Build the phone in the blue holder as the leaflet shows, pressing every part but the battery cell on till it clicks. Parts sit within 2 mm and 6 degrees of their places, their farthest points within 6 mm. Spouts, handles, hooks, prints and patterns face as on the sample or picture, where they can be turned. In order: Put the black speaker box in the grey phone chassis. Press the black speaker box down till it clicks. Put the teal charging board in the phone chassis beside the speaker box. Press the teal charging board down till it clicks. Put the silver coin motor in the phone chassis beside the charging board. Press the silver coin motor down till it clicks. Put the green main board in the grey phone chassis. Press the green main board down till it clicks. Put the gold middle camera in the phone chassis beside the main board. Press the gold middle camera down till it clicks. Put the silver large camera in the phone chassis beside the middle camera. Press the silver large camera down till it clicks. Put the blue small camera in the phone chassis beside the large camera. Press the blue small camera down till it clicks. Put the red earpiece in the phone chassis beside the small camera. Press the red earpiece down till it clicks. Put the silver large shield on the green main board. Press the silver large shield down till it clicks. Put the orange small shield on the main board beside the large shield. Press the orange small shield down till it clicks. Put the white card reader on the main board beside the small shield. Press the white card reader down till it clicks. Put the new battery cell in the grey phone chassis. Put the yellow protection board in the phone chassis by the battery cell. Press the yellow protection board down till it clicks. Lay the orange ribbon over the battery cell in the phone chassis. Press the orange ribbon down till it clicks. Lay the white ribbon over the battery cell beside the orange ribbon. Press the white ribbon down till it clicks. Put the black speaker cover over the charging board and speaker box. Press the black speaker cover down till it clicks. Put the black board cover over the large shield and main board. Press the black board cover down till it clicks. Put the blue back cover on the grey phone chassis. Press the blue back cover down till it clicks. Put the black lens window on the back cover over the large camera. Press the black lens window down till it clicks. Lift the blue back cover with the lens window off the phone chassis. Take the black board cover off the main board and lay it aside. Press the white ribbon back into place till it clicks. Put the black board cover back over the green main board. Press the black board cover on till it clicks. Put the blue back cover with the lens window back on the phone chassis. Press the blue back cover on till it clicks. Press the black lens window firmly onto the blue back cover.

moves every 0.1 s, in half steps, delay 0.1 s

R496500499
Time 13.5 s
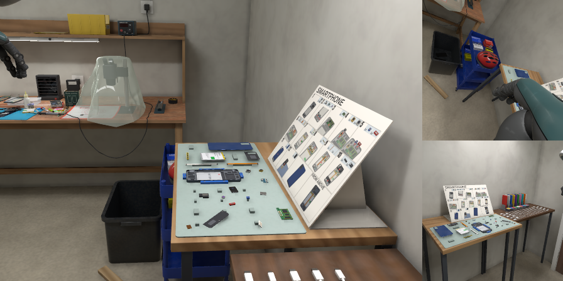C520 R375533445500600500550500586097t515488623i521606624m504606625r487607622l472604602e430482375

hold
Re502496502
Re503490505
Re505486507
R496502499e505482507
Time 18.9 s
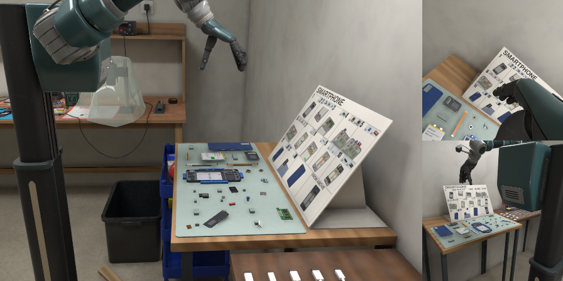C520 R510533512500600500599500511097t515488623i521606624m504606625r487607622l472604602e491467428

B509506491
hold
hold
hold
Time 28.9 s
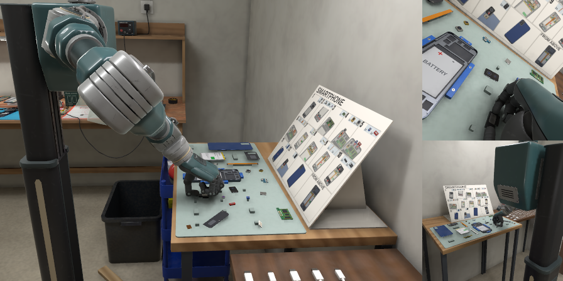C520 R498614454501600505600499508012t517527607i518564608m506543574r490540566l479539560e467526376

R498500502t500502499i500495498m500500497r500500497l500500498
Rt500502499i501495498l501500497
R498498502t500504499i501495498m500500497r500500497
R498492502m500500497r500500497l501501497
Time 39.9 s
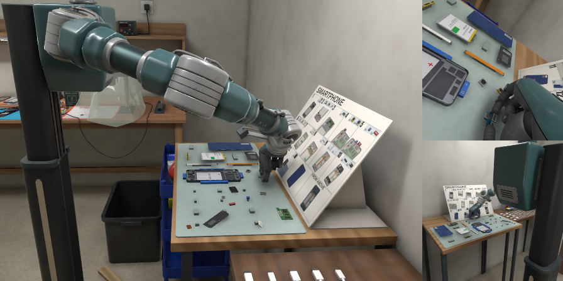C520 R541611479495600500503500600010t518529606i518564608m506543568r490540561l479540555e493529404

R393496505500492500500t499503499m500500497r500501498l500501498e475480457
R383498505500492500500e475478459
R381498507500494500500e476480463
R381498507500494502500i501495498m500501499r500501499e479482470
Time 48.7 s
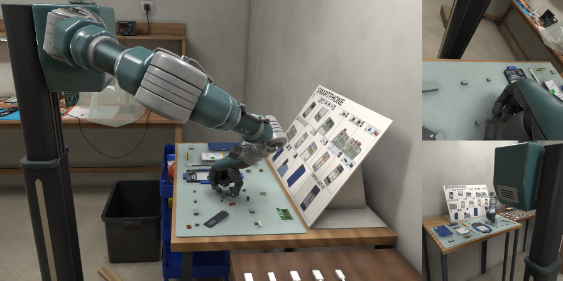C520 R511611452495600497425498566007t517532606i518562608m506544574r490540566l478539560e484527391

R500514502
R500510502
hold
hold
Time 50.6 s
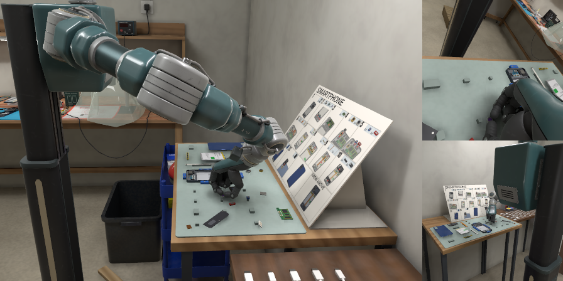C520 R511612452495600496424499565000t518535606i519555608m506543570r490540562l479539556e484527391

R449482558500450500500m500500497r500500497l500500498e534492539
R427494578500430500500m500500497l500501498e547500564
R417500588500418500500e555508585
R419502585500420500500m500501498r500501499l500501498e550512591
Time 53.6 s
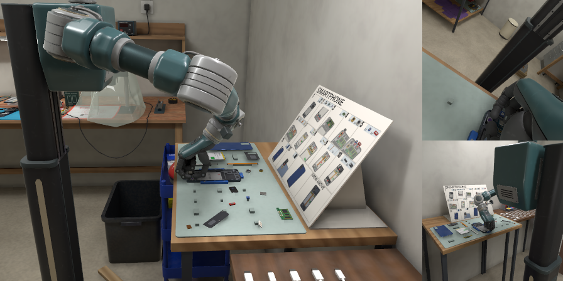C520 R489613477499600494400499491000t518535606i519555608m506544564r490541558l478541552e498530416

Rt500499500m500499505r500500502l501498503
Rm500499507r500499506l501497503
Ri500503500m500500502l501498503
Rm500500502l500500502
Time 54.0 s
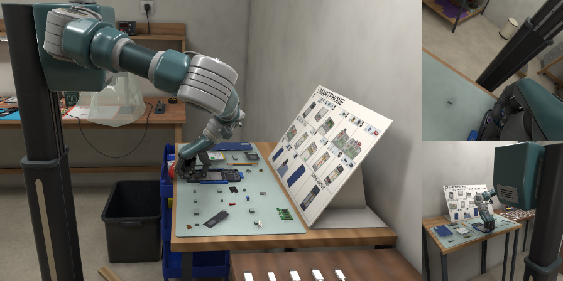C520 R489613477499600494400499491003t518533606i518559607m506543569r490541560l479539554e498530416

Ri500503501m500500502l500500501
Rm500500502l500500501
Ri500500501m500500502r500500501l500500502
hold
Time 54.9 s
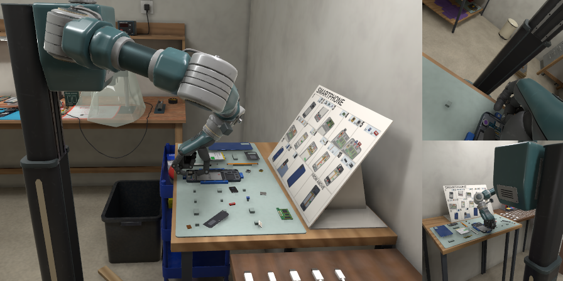C520 R489609477499600494400499491021t517523607i517573608m506543573r490540565l478539559e498529415

R528492503491500484500t498490507
R532498504491500480500e511482518
R530500503493500482500i500500501e509484516
R520500502494500487500l500500501e506486509
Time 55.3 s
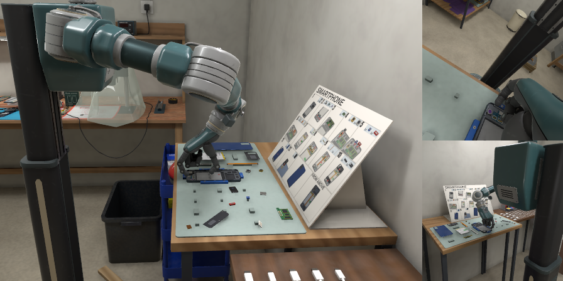C520 R495608477511599489401510491039t514510614i515584615m506543574r490540566l479539559e500525417

R510498500
hold
R498500502
hold
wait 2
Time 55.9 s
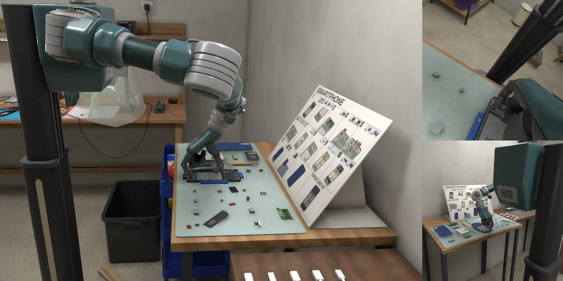C520 R498608477515598487401513491039t515510614i515583615m506543574r490540566l479539560e501524419

R500504502498500498500
R500512502
R498518502500500498500
R498522502500500498500
R498522502501500494500
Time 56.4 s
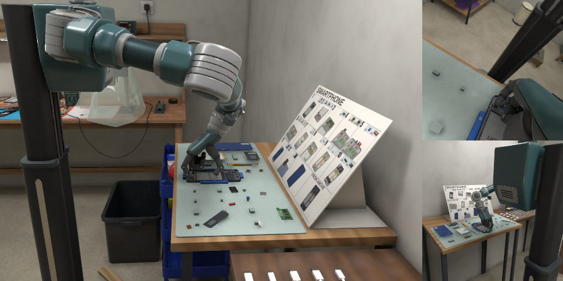C520 R498610477515598486401514491038t515510614i515583615m506543574r490540566l479539560e501525419

R500526500i500502501
R502524500501500494500i499504503
hold
Rt501500500i498507506
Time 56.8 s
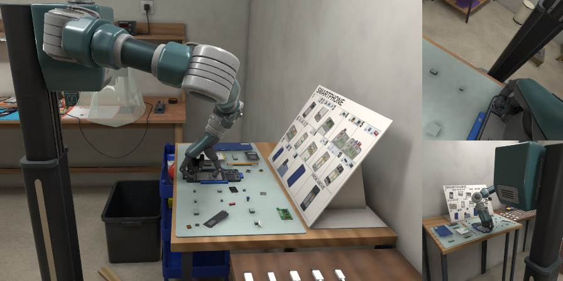C520 R497611477516598487402515491037t514510614i516579611m506543574r490540566l479539560e501526419

Ri498508506
Ri497509507
R504508499t501505494i499501499
R504484499t500509498i500495499m500500499r500500499l500501499
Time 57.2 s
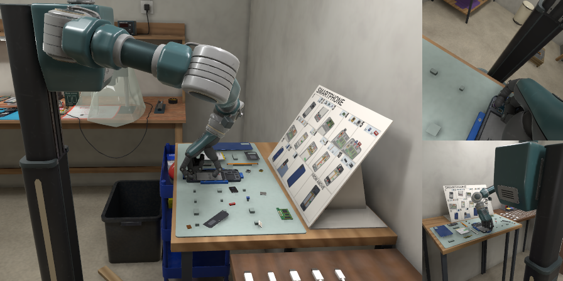C520 R497611477516598487402515490037t515510614i516579612m506543574r490540566l479539560e501526419

R511474494501508494500t501518497i502485495m500500497r500500497l500500498
R519472485501518496500t502524495i504477490l501500497
R536484468502534500500t502522492i503481488m500500497r500500497l501500497e485486459
R560492448503554505500t499488497i498514501m500500503r500500502l500500502e474492440
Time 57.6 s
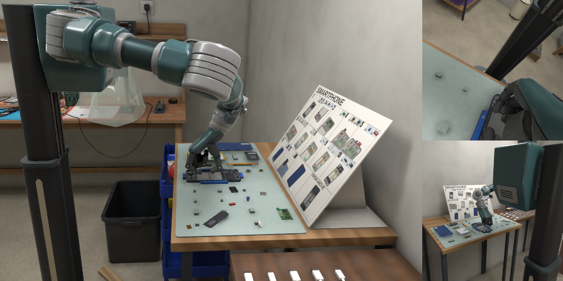C520 R500607475517598486401517499006t517532609i519561605m506543571r490540563l479539557e500524416

R581496434505570507500m500500502r500500502l500500502e468496433
R589500425507578507500t499480502m500500502e465504437
R591500425509580506500i499506501m500500501r500500501l500500501e464508443
R589498423509580504500e465510449
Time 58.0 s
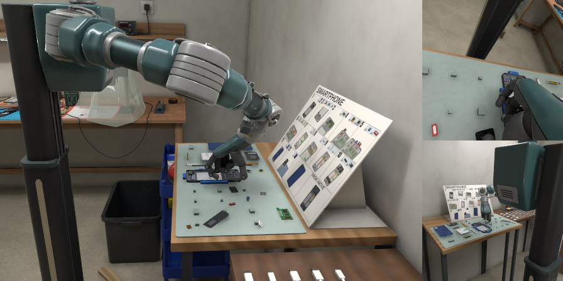C520 R516606461504599485412511546030t516516607i516578608m507543573r490540565l479539559e494523404

R591498423508580501500e471510460
R589498423508578499500e477510469
R589502425508578499500e476514475
R585504426511576498500e479516480
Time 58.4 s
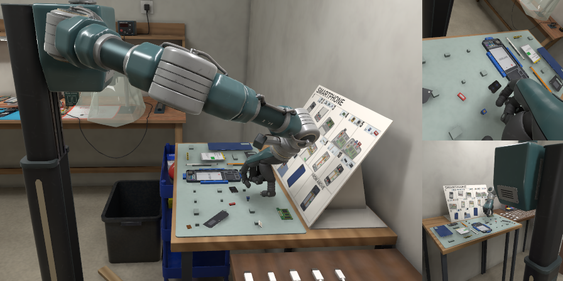C520 R535606445496600491450505586031t516515608i516579608m506543574r490540566l479539560e488524395

R571516436509564498500e487520492
R551528454505546497500
R529528477502528498500
R509516494
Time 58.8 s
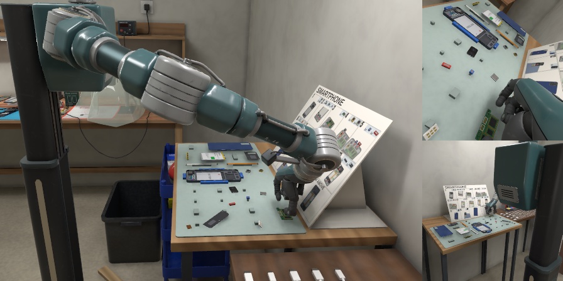C520 R548610433494600499489501599031t516515608i516579608m506543574r490540566l479539560e485528393

hold
hold
hold
R496506501
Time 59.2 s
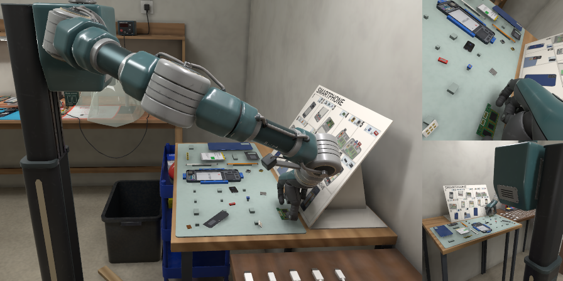C520 R549611433494600499492500600031t516515608i516579608m506543574r490540566l479539560e485529393

R496514501500500498500
R496516501
R497510504
R497504504
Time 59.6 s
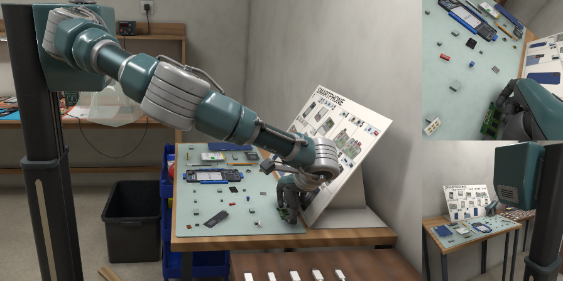C520 R549614433495600500492500600031t516515608i516579608m506543574r490540566l479539560e485531394

hold
hold
R498496502t499500500
R498490502
R496486501
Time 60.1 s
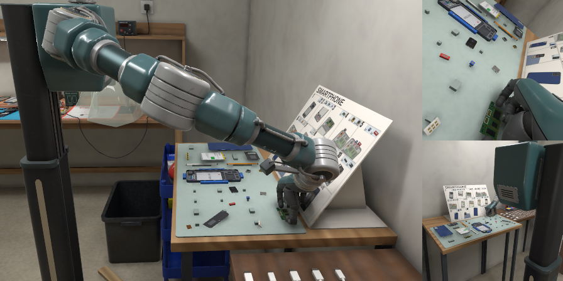C520 R549614433495600499492500600032t516515607i516579608m506543574r490540566l479539560e485531394

R495484503
hold
hold
hold
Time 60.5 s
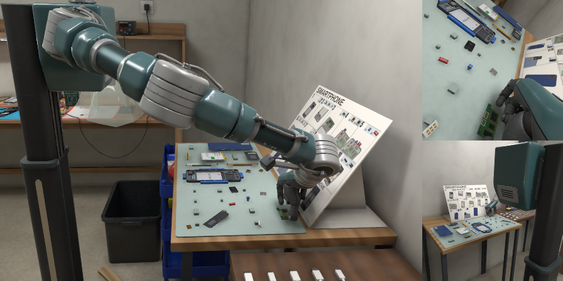C520 R549611433495600500492500600032t515515607i516579608m506543574r490540566l479539560e485530393

R498506502
R496512499
R496512499
R498508502
hold
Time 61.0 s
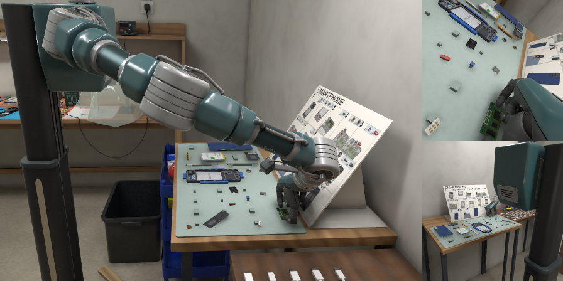C520 R548614432495600500491500600032t515515607i516579608m506543574r490540566l479539560e485531393

R497502504
R498502502500500502500
hold
hold
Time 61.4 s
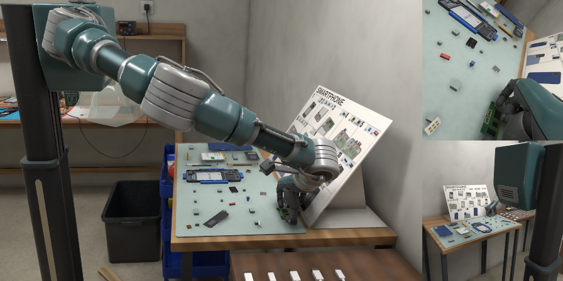C520 R549614432495600499492500600032t515515607i516579608m506543574r490540566l479539560e485531394

hold
Rt501504499i501496499
Rt500503500i500497500m500500499l500500499
Rt500504500i500496499m500500497r500500497l501500497
Rt500505499i500496499
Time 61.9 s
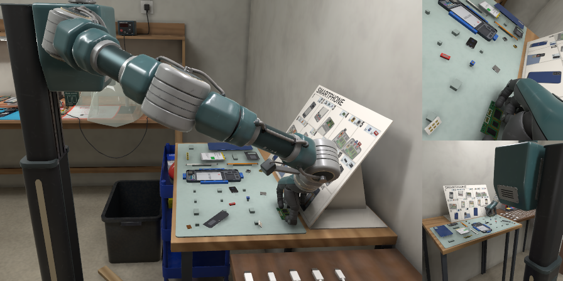C520 R549614432494600499492500600028t516517607i516576608m506543574r490540566l479539559e485531394

Rt501505499i501496499m500500497
Rt501505499m500500497r500500497l500500497
Rm500500497
Ri500496499m500500497r499500497
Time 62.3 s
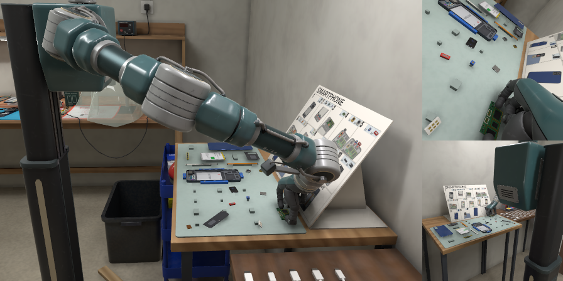C520 R549614432494600499492500600026t516518607i517575607m507543569r491540562l479539555e485531394

Rm500500497r499501498l500501498
R495498503m500500497r500501498
R498492502
R495486505
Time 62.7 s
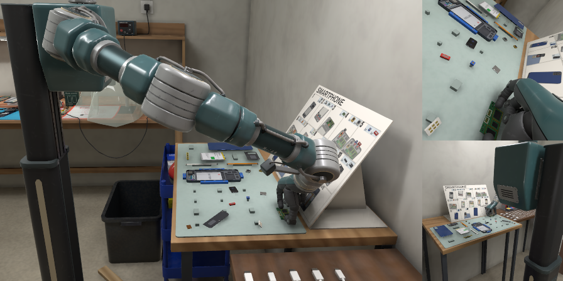C520 R548614433494600500491500600026t517519607i516575607m507543566r490541559l479540553e485531394

R482476519m500501499r499501499l500501499
R467474535e486476477
R458484543
R458500543500498500500
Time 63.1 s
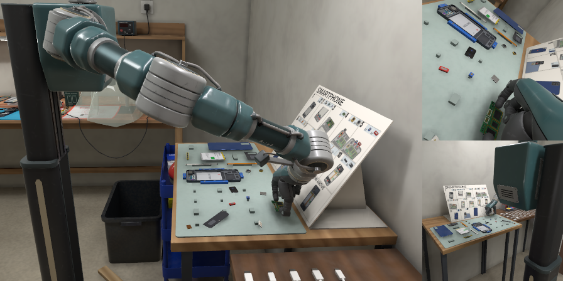C520 R545610437494600499492500600026t517519607i516575607m507544565r490542558l478541552e483529391

R473506527
R490502512
hold
hold
hold
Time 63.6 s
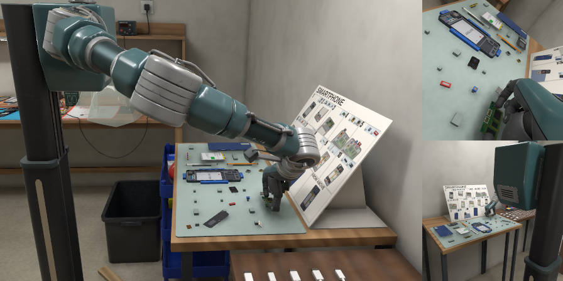C520 R540611441494600499491500600026t517519607i516575608m507544564r490542558l478541552e482528389

R497508504501498496500
R497516504501496496500
R498516502501496496500t499504499i501496499r500501499
R500508502
R498502502
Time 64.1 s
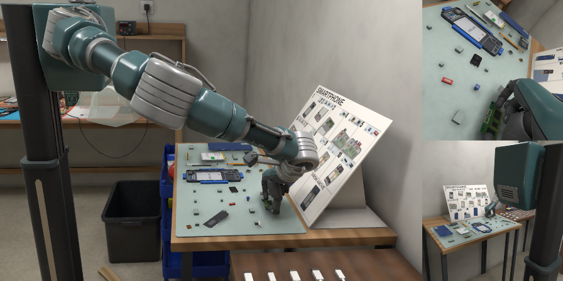C520 R540613441496600500489500599026t517519607i516575608m507544564r490542558l478541552e482529389

hold
hold
hold
Rt500502499i500498499
Rt501500500i500499500
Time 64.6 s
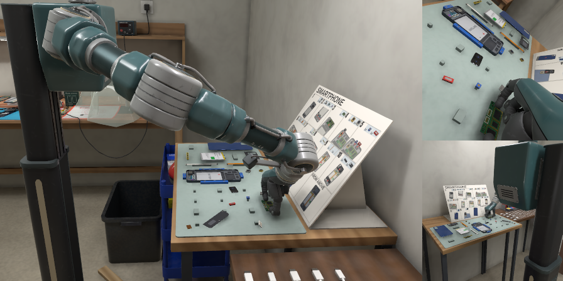C520 R540614441497600500489500599026t516519607i517575608m507544564r490542557l478541552e482529389

Rt499499500i500501500
Rt499498501i500502500
Rt499497501i500503500
Rm500499504r500500502l500499502
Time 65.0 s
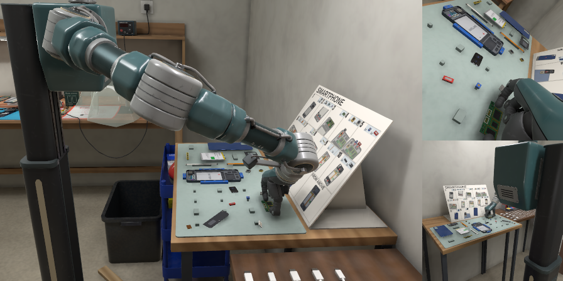C520 R540614441497600500489500599028t515518607i517577608m507544564r490542557l478541552e482529389

Rm500500506r500500504l500499504
Ri499501500m500500506r500499504l500499503
Rm500500504
Rr500500502l501500502
